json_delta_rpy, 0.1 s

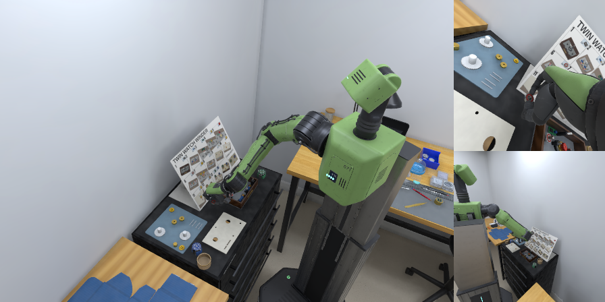R 281 -461 966, -5 -5 -100, 39 -92 3, 8, tips 18 31 106, 18 63 108, 6 45 63, -10 42 56. Base. Camera 877 333 2147, -49 -58 -66, -77 63 2

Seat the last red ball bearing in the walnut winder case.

{"arm": {"grip": 0.00}, "base": {"forward": 0.0, "left": 0.0, "turn_left": -3.2}}
